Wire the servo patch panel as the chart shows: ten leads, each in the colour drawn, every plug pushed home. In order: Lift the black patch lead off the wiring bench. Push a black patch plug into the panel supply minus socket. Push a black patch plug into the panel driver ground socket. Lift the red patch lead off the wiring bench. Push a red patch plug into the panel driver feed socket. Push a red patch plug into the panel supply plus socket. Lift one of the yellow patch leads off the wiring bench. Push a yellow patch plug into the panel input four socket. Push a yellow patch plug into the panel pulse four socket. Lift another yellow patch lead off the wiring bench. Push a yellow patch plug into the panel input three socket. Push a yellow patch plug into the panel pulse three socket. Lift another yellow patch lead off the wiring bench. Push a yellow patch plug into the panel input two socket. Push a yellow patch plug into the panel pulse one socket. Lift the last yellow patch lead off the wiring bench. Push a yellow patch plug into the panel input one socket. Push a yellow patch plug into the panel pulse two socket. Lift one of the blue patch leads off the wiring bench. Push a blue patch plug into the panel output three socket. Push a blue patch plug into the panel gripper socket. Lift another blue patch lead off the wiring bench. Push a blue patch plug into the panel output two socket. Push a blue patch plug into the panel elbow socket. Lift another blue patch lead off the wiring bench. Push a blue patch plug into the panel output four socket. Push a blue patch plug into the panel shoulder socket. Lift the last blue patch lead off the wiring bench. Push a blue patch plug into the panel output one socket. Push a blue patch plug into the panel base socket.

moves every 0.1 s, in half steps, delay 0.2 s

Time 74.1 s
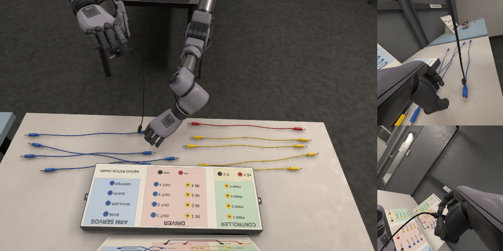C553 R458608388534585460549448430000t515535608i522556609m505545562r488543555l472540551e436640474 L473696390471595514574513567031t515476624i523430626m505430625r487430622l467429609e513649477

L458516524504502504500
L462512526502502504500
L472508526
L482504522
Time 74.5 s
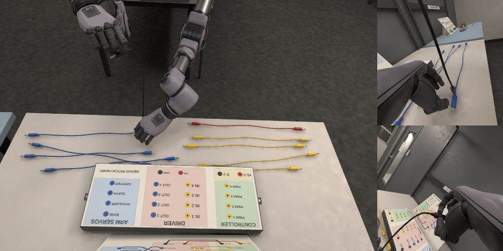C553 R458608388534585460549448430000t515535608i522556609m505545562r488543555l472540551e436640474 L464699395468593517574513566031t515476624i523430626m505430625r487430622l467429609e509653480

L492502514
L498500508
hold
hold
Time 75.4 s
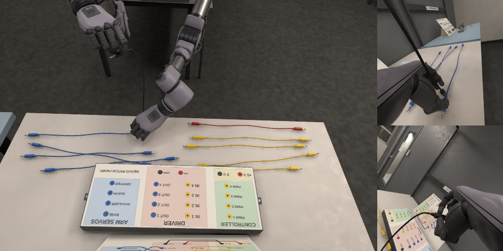C553 R458608388534585460549448430000t515535608i522556609m505545562r488543555l472540551e436640474 L460700399468593517574514566031t515476624i523430626m505430625r487430622l467429609e505659485

L520496482498498518500
R500498500 L508498496498498514500
L490502510498498508500
L482504516
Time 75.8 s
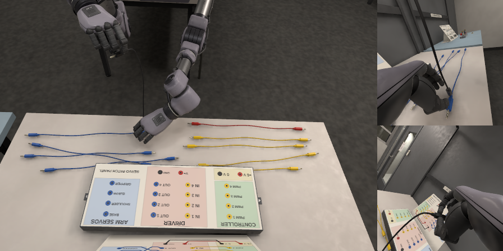C553 R458607388534585460549447430000t515535608i522556609m505545562r488543555l472540551e436640474 L463699396458590516572522566031t515476624i523430626m505430625r487430622l467429609e510658482

L488502512
hold
L500500502
hold
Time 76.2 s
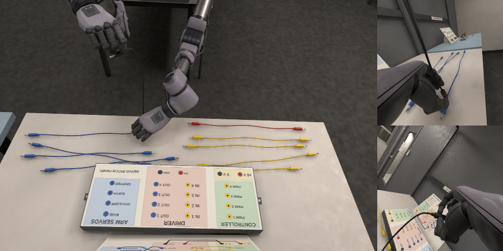C553 R458607388534585460549448430000t515535608i522556609m505545562r488543555l472540551e436640474 L460699398456589515571524566031t515476624i523430626m505430625r487430622l467429609e509662485

hold
hold
hold
Rt506515492i499483487 Li500501500r500502500l500502501
Rt506514493i499484488 L500502502t500495499i500504499m500502499r501506500l501506501
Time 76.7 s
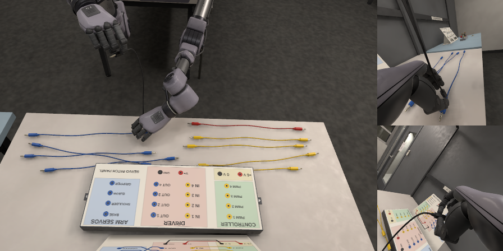C553 R458607388534585460549448430000t515535608i522556609m505545562r488543555l472540551e436640474 L460700399456589515571524566031t515476624i523430626m505430625r487430622l467429609e508662486

Rt505514493 Lt500499500i500502500m500501500r500501500l500501500
Rt504514494i499485489 L500500502t500496500i500504500m500505500r500503500l501503500
Li500504500r500505500l501504500
Lt500497500i500505500m500505500l501505500
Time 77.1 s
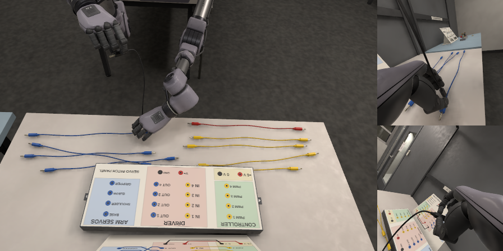C553 R458607388534585460549448430000t517535608i522555609m505545562r488543555l472540551e436640474 L460700399456589515571524566027t515474624i522432625m505432625r487433622l468432609e508663486

Rt503513494 Lt500496500i500505500m500505500r500506500l501506500
Li500504500m500505500r500505500l501506500
Lt500497500i500505500m500505500r500505500l501506500
Ri499486489 Lt500497500i500505500m500505500r501506500l501506500
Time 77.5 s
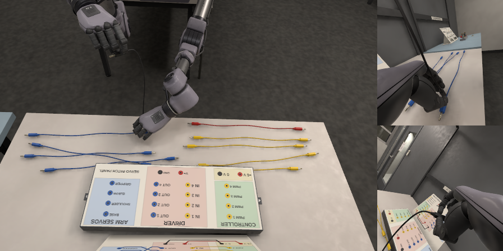C553 R458607388534585460549448430000t517535608i522555609m505545562r488543555l472540551e436640474 L460700399456589515571524566017t515470624i522438625m505438625r488440622l469438610e508663486

Lt500496500i500505500m500505500r501506500l501506500
Lt500496500i499505500m500505500r500506500l501505500
Lt500501500i500501500m500505500
Lt500494498i500504498m500501499l500502500
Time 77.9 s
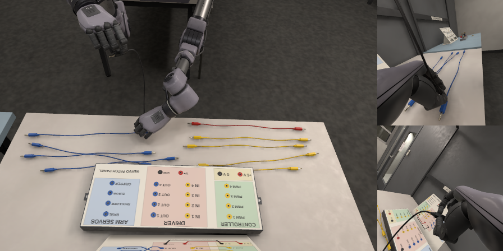C553 R458607388534585460549448430001t517535608i522555609m505545562r488543555l472540551e436640474 L460700399456589515571524566008t515467624i521443626m505444625r489447622l470446610e508663486

Lt501483495i499508497m500502498
Lt502474490i499512495m500504497
Lt503475490i499513494m500507496
Li499516494m500509496r500502500l500501500
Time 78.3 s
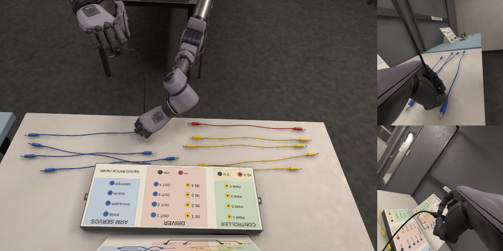C553 R458607388534585460549448430001t517535608i522555609m505545562r488543555l472540551e436640474 L460700399456589515571524566006t515465624i521444626m505444625r489449622l471448610e508663486

Lt504478491m500510495
hold
Li499516493
hold
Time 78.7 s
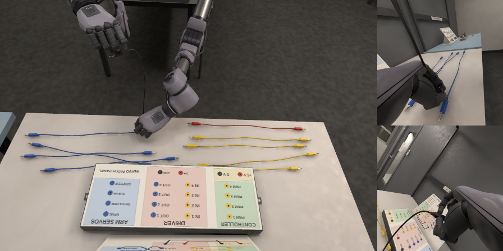C553 R458607388534585460549448430001t517535608i522555609m505545562r488543555l472540551e436640474 L460700399456589515571524566004t514463623i521444626m505444626r489451622l471449610e508663486

Rt502513494i499486490 L502500500
R498506500502500498500 L510492496t504481493i499514494m500509496
R492514500506500498500 L520482492496500500500t504486495i499512495m500508496
R486526500510502494500 L538462486490500500500
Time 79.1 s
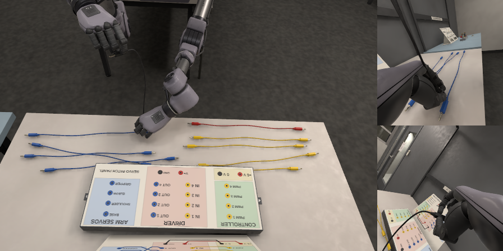C553 R458607388535585460549448430000t517535608i522555609m505545562r488543555l472540551e436640474 L461699399456589515571524566004t514463623i521444626m505444626r489451622l471449610e508663486

R480538502516502490500 L554444484486500500500t503485495m500508497
R476548504520502488500 L566432486484500500500m500507497
R472554504522504488500 L572426488482500500500t503483494
R472556506524504486500 L570422496480502498500t503480493i499513495
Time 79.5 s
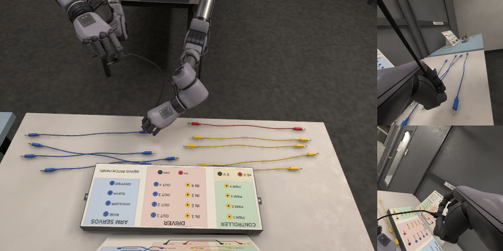C553 R455614389539586468545452425000t517535608i522555609m505545562r488543555l472540551e433643475 L470690396456590508571529564005t515465624i521444625m505445625r489451622l471449610e512664485

R474558510526504486500 L570422502480504498500t504477491i499514494m500508496
R474560512528504486500 L568422510480506496500t504476491i499515494
R476562512528504484500 L566422518478508494500t504477491
R478564514530504482500 L558428522478508492500
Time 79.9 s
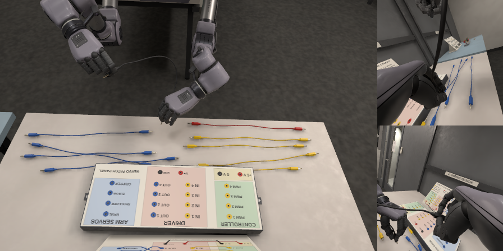C553 R449627391547586483538462415000t517535608i522555609m505545562r488543555l472540551e426650476 L486673394457590494572538558004t515464624i521444626m505445625r489451622l471449610e521666485

R482564516532506480500 L552432526480510492500
R488560518532506480500 L542442528482512492500
R496556520530504480500 L532452528482512492500
R504554520530502480500 L518466522486512496500
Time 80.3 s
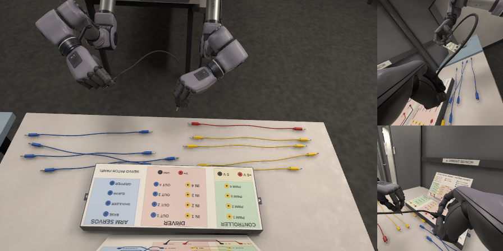C553 R445641395559580500530478407000t517535608i522555609m505545562r488543555l472540551e419657480 L499657399462591481578542546004t515464624i521444626m505445626r489451622l471449610e530666484

R514550520528502480500 L502478514490512498500
R522552516530502480500 L492472502488512500500t503481493i499515494
R526554510530502480500 L484462492484512502500t503485495i499512495m500507496
R528558504530504480500 L478450482482514502500
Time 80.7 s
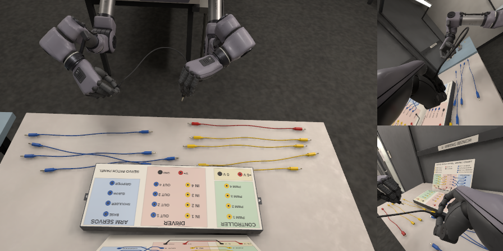C553 R448652400571568516526495404000t516535608i522555609m505545562r488543555l472540551e416663484 L502649403463589475583544534004t515464624i521444626m505445626r489451622l471449610e534666484

R530562502530504480500 L470438476480514502500
R534562502530504482500t501513494 L464428474476514502500t502483494i499512495m500507497
R538566502530504482500 L460422472476514502500t503480493i499514495
R540566502530506482500 L454418472476514502500t503478491i499515494m500508496
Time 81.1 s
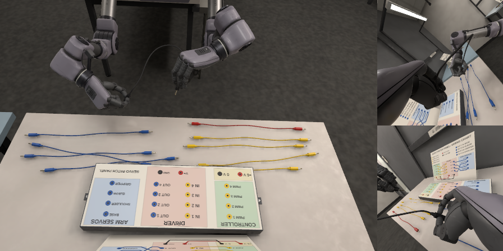C553 R455664401581551528524514404000t516535608i522555609m505545562r488543555l472540551e418668487 L496637398459584466585549518005t516465624i521444626m505445625r489451622l471449610e532659480

R542566502530506484500 L450418472476514502500t503477491
R544564504528504484500 L442420474476514502500i499516493
R548562506526504486500 L438420476476512504500m500509495
R548556508524504488500 L436430480480512504500
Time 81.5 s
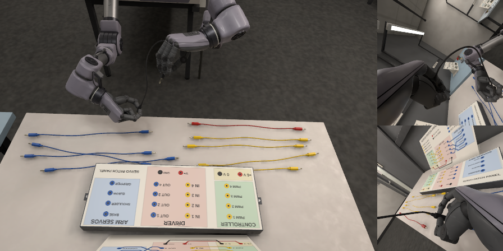C553 R464678402588532535524532408000t515535608i522555609m505545562r488543555l472540551e421670489 L485619392453577456585552499004t515464624i521444626m505445626r489451622l471449610e527646473

R546548508520504490500 L438444486484510502500
R534536508516504492500 L452460490488506502500
R520520504508502496500t502509496i499489493 L470478496492504500500
R510510502t501503499i500496498 L486490498496502500500
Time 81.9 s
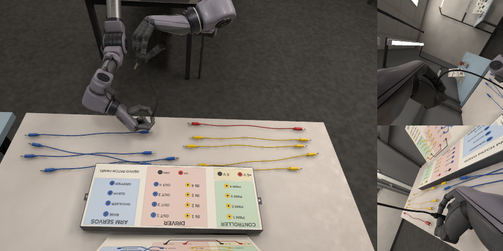C553 R475689404592517536526545414000t515535608i522555609m505545562r488543555l472540551e426671490 L471605388447569451584553485004t515464624i521444626m505445625r489451622l471449610e520631470

Rt500499500i500501500
R500500500
R500500500502500500500t500499500i500501500
Rt500499500i500501500
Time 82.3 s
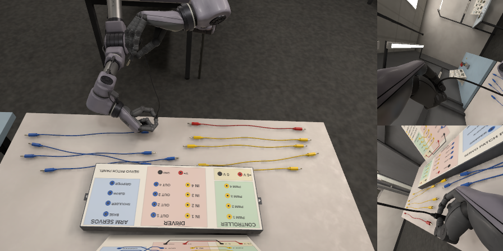C553 R476691404592515536526547415002t515534608i522556610m505545562r488543555l472540551e428672490 L468603387447568450583552482004t515464624i521444626m505445625r489451622l471449610e518628470

Rt500497500i500503500
Rt501495500i501507500m500499503r500499503l500499502 Lt504484494i499512495m500507496
Rm500499506r500499505l500499504 Lt504485495m500507497
Rt500498500m500500507r500499505l500499504
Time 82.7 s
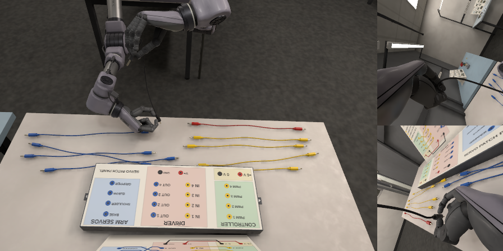C553 R476691404592515536526547416005t515532608i522559610m505545562r488543555l472540551e428672490 L468603387447568450583552482004t515464624i521444626m505445625r489451622l471449610e518628470

R498500500m500500506r500499505l500499505
R494500498m500500506r500499505l500499504
R488498496r500499505l500499503
R476496490r500499503l500499502 Lt502483494m500506497
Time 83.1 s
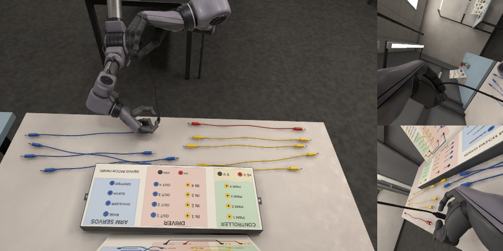C553 R476691404592515536526547416010t515529608i522564610m505544570r489541562l473539557e428672490 L468603387447568450583552482005t516465624i521444626m505445625r489451622l471449610e518628470

R466494486m500500501 L500502500
R460494484 L498504500
R460492484 L500508500
R464494486 L500514500
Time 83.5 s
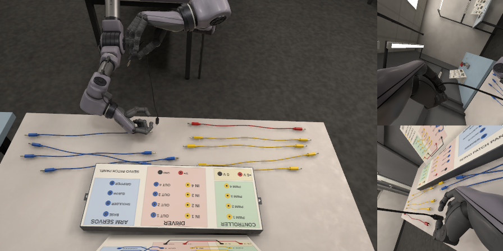C553 R470690402592515536526547416010t515529608i522564610m505544574r489540566l473537559e425669488 L468603387447568450583552482005t516465624i521444626m505445625r489451622l471449610e518628470

R470494488 L500520500
R478496490 L500524500
R484498492 L500526500
R488498494 L500526500
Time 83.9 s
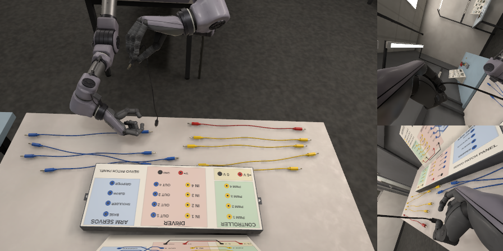C553 R463689399592515537526547416010t515529608i522564610m505544574r489540566l473537559e420665485 L468606387447568450583553482005t516465624i521444626m505445625r489451622l471449610e518630470

R490498496 L500524500
L500516500
R498500500 L500510500
hold
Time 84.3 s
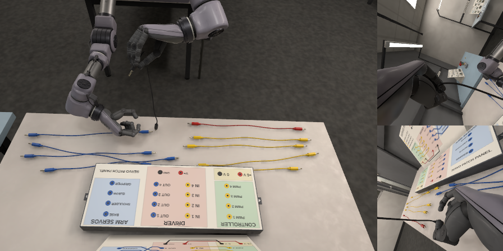C553 R460688398592515536526547416010t515529608i522564610m505544574r489540566l473537559e418662483 L468611388447568449583552482005t516465624i521444626m505445625r489451622l471449610e518635471

hold
hold
hold
Rt500498504i500504505m500500504r500500501
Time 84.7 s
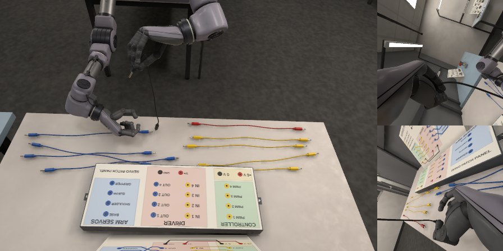C553 R460688398592515536526547416010t515529608i522564610m505544574r489540566l473537559e417662483 L468613388447568450583552482005t516465624i521444626m505445625r489451622l471449610e518636472

Rt500487513i501517514m500503521r500498513l500498505
Rt500473516i503532515m500523542r500510539l500501527
Rt500467510i503532508m500555544r497547553l496525546
Rt500472502i502523500m500552528r495564540l489557539 Lt501484494
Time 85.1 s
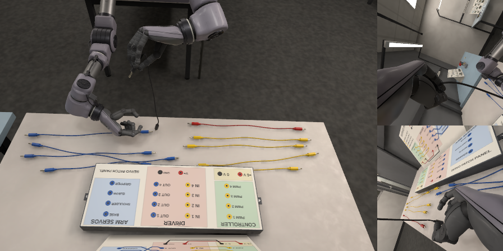C553 R460688398592515536526547416024t515521617i523576621m505544588r489538574l473536563e418662483 L468613388447568450583552482005t516465624i521444626m505445625r489451622l471449610e518635472

Rm500535508r496547516l488559516
Rm500517500r498521500
Rr499511498l497516494
hold
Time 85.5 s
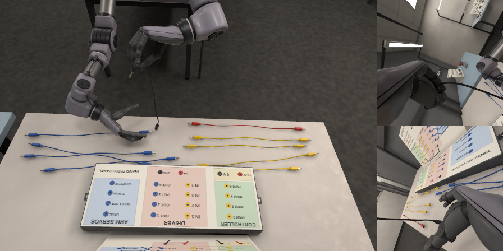C553 R460688398592515536526547416096t515488623i526606624m505599626r485597623l462592607e418662483 L468613388447568450583552482005t515465624i521445625m505445625r489451622l471449610e518635472

Rl499504498
R500500500498500500500t500502501i500498501m500498500r500498500l500501500
R498502500496500502500t500505501i499495501m500495500r501494500l501497502 Lt503482494
R496504500492496504500t500508501i499492501m500492500r501491500l501494503
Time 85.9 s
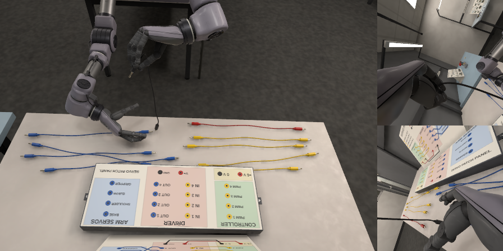C553 R460688398592515536526547416096t515488623i526606624m505606625r484606622l460602603e418662483 L468613388447568450583552482005t515465624i521445625m505445625r489451622l471449610e518635472

R494508502484492508500t500510501i499491500m500490500r501490500l502492504
R492510502476490512500t500511501i499494499m500489500r501490500l502492503
R492512502472488516500t500509500m500489500r501490500l501493503 L500502500
R492514502472486518500i500496499m500489500r501489500l502493502
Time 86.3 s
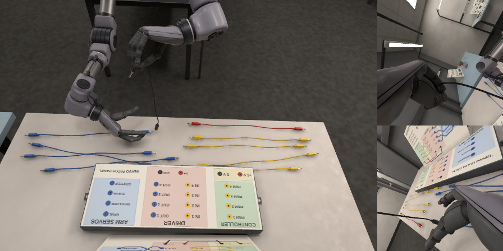C553 R459690398589523538527540413083t515496624i525594627m505596625r485595622l462595607e417662483 L468612387447568450583552482005t515465624i521445625m505445625r489451622l471449610e518635472

R492512500470486518500t500502498i499493499m500489500r501489500l502492501
R492514500470484518500t500505500i499491500m500489500r501489500l502490501
R494514500472484518500t500508500i499490500m500489500r501489500l502491500
R494512500472484518500t500510500i499489500m500493500r500495500l502490500
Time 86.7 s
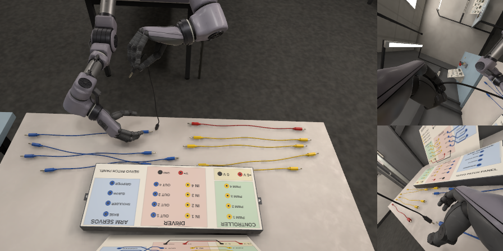C553 R457693399582541540531526409067t515504624i524588625m505584625r486583622l464586609e418662483 L468613387447568450583552482005t515465624i521445625m505445625r489451622l471449610e518636472

R494512500472484520500t500511500i499489500m500495500r500495500l502491500 L500502500
R496512498472482520500t500511500i500495500m500496500r500496500l501496500
R498508498472482520500t500505500i500495500l501498500
R500506496474484520500t500504500
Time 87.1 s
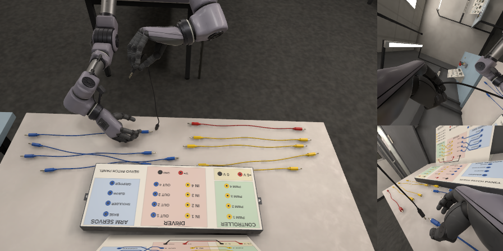C553 R455697399568563538541510409041t515517624i523573626m505573625r487573622l467572610e420662483 L468613388447568450583552482005t515465624i521445625m505445625r489451622l471449610e518636472

R504506496476484522500m500499500
R506502494476482524500t501508498i500496499m500498499
R510496492476482524500t500502500i500500499m500500499
R516492492476486524500i500501500m500501500
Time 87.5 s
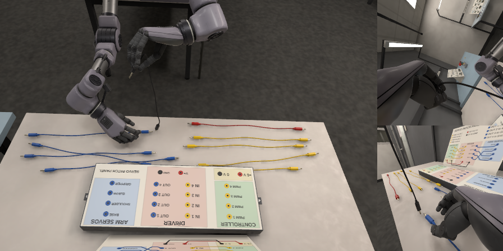C553 R455699397551580532552500415033t515522624i523570625m505570625r487570622l467571610e423661482 L468613388447568450583552482005t515465624i521445625m505445625r489451622l471449610e518636472

R524482490476488526500
R534476490480492526500
R544486498486500518500
R550504510494506508500
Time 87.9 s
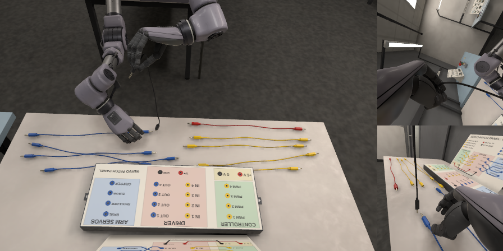C553 R458697395532593521561497421032t515523624i523570625m505570625r487570622l467571610e430661483 L468613388447568450583552482005t515465624i521445625m505445625r489451622l471449610e518636472

R546516520500508502500
R540516522502506500500
R536512522
R530506520500502498500
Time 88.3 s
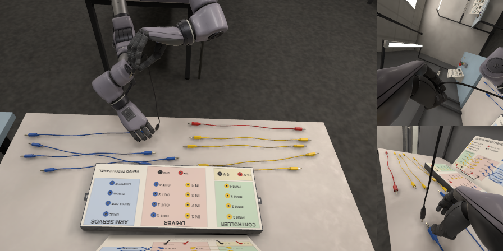C553 R468698397527595516558497419032t515523624i523570625m505570625r487570622l467571610e439664487 L468613388447568450583552482005t515465624i521445625m505445625r489451622l471449610e518636472

R522504516
R512502510
R506500504
hold
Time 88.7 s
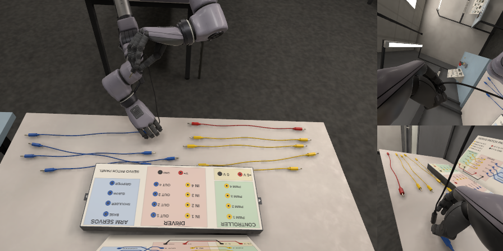C553 R474699401528595516557497418032t515523624i523570625m505570625r487570622l467571610e445668491 L468613388447568450583552482005t515465624i521445625m505445625r489451622l471449610e518636472

hold
R504500504t500502500i500499500m500499500r500498500l500499500
R508500506t500503500r500496500l501496500
R508502504t501511497i500495499m500497499r500495500l501494500
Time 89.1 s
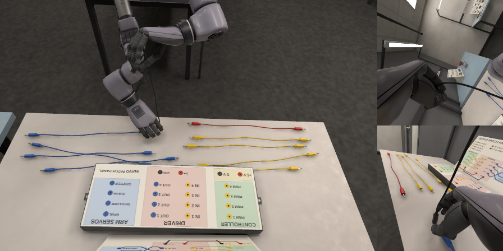C553 R474699401528595516557497418032t515523624i523570625m505570625r487570622l467571610e445668491 L468613388447568450583552482005t515465624i521445625m505445625r489451622l471449610e518636472

Rt500502500i500498500m500498500r500497500l500498500
Rt500503500i500496500m500496500r500496500l501497500
Rm500496501r501494500l501495500
Rt500502500i500496500m500496500
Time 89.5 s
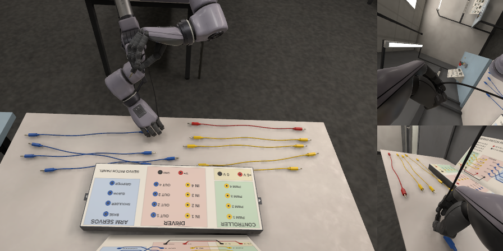C553 R476700402528595516557497418023t515530623i522567625m505568625r488565622l468567610e446669492 L468613388447568450583552482005t515465624i521445625m505445625r489451622l471449610e518636472

Rt500503500i500496500m500495500r501494500l501494500
Ri500496500m500495500r501494500l501494500
Rt500503500i500496500m500495500r501494500l501494500
Rt500503500i500496500m500495500r501494499l501494500
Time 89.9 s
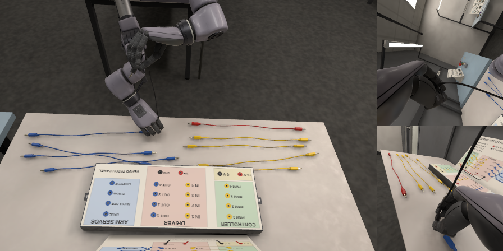C553 R476700402528595516557497418016t515532624i522562625m505562625r488558622l469560610e446669492 L468613388447568450583552482005t515465624i521445625m505445625r489451622l471449610e518636472

Rt500503500i500496500m500495500l501495500
Rt500499500m500495500
Ri500501500m500495500r500499500
Rt500503499i500498499m500499499
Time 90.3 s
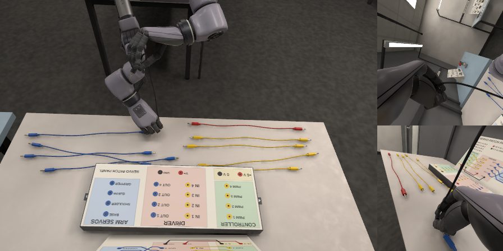C553 R476700402528595516557497418009t515534624i521559626m505556625r489551621l471553610e446669492 L468613387447568450583552482005t515465624i521445625m505445625r489451622l471449610e518636472

Rt501514496i499493498m500498498
Rt502520494i499490497m500497498
R500498500t502517494m500496498
R500492500t502516495i499490496m500494497 L504506498504498500500
